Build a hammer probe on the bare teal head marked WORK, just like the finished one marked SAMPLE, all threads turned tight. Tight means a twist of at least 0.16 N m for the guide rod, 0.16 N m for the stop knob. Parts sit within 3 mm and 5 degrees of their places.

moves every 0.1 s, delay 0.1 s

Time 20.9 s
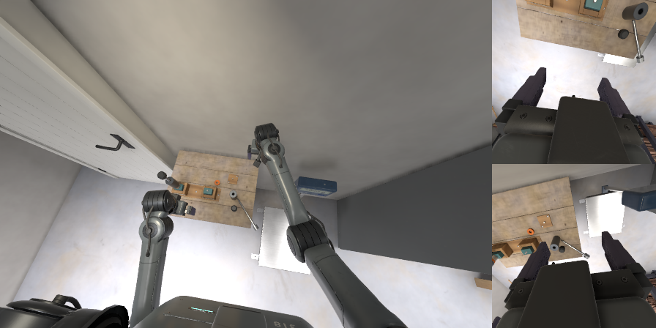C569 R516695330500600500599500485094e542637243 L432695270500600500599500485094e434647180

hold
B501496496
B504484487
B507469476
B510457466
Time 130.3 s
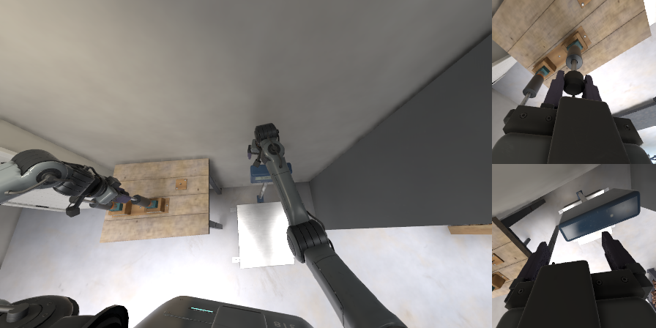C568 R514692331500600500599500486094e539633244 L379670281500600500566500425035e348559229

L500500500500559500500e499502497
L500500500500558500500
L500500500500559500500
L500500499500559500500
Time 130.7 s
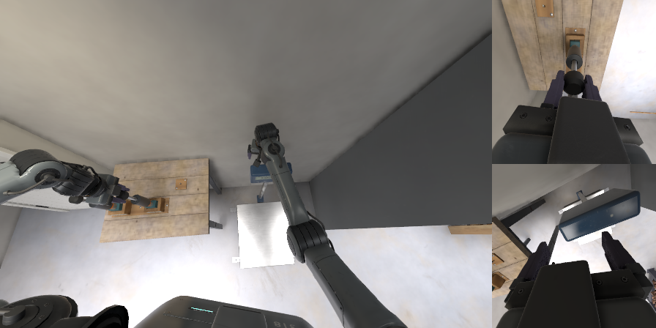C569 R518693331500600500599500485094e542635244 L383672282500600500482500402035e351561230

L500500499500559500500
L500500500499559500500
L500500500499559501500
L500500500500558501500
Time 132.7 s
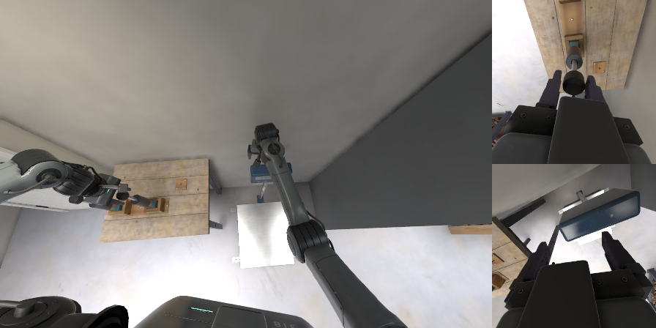C568 R518693331500600500599500485094e542635244 L383672282500600500512500599044e351560231

L500500500500442500500
L500500500500441500500
L500500500500441500500
L500500500500441500500
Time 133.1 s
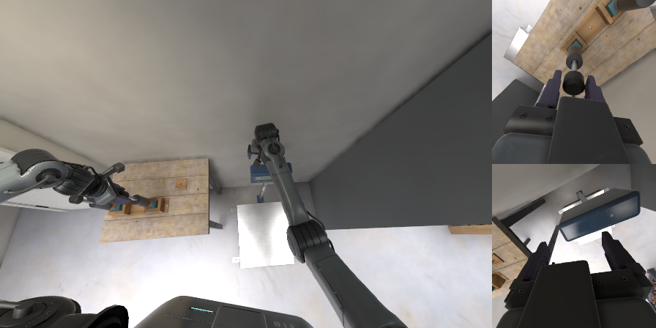C568 R518693331500600500599500485094e542635244 L383672282500600500430500571044e351560231

L500500500500441500500
L500500500500442501500
L500500500500442501500
L500500500501442500500
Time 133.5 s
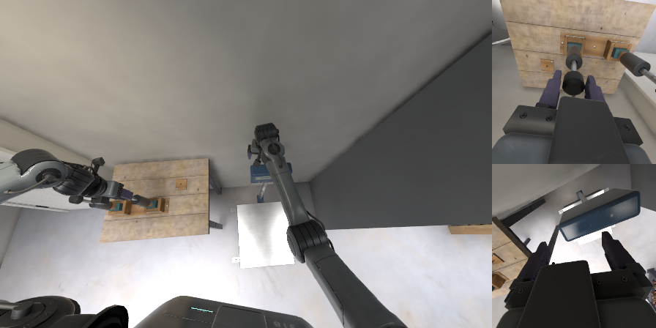C568 R518693331500600500599500485094e542635244 L383672282500600500401500490044e351561231

L500500500501441500500
L500500500500441500500
L500500500500441500500
L500500500500442500500
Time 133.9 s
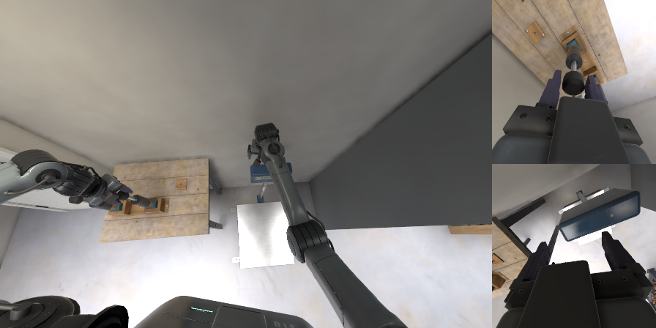C569 R518693331500600500599500485094e542635244 L383672282500600500446500416044e351561230

L500500500500442500500
L500500500500441500500
L500500500500441500500
L500500500500441500500
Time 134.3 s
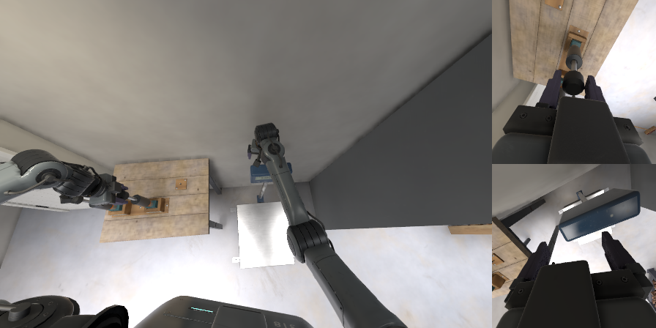C568 R518693331500600500599500485094e542635244 L383672282499600500533500406044e351561230

L500500500500442500500
L500500500500442500500
L500500500500446500500
L500500500500466500500
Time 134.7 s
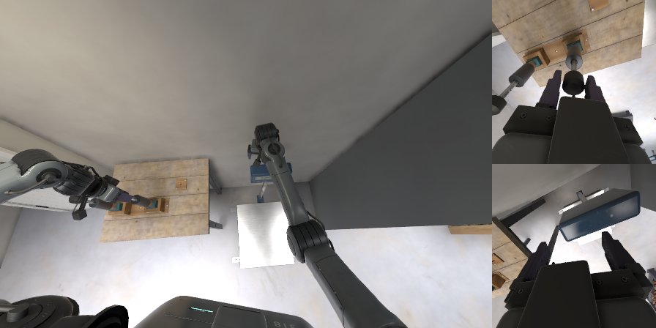C568 R518693331500600500599500485094e542635244 L383672282499600500594500466044e351561230

hold
hold
L500500500500500500500
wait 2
L500500500500501500485
hold
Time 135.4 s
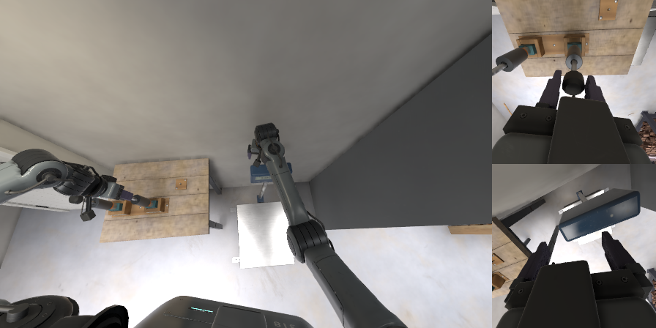C568 R518693331500600500599500485094e542635244 L383672282500600500599500485044e351561230

hold
L500500500500504500500
L500500500500524500500
L500500500500546500500
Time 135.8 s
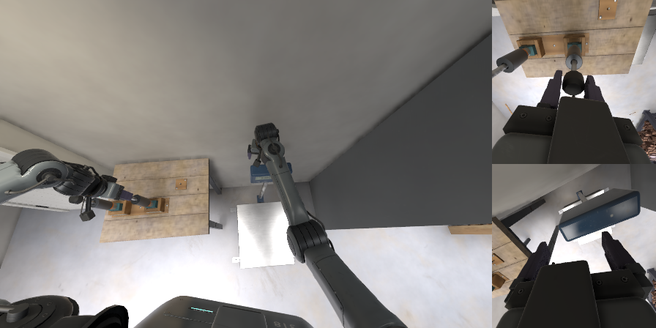C568 R518693331500600500599500485094e542635244 L383672282499600500598500482035e351561230

L500500500500556500500e499501498
L500500500500559500492
L500500500500559500500
L500500500500559500500
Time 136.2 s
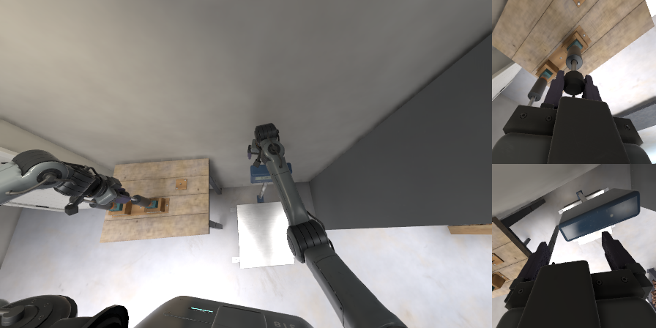C568 R514692331500600500599500486094e539633244 L379671281500600500557500418035e348560229

L500500500500559500500
L500500500500559500500
L500500500500558500500
L500500500500558500500
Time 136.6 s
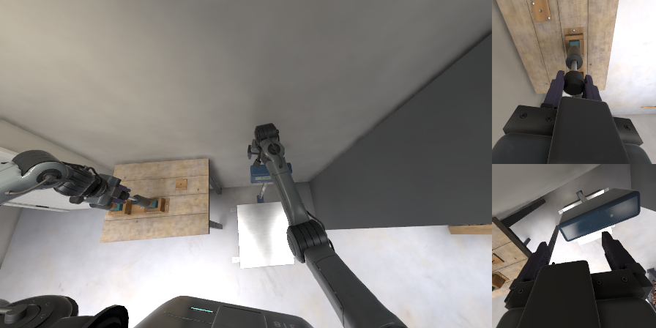C568 R514692331500600500599500486094e539633244 L379671281500600500471500404035e348559229

L500500500499559500500
L500500499500559500500
L500500499500559500500
L500500500500559501500
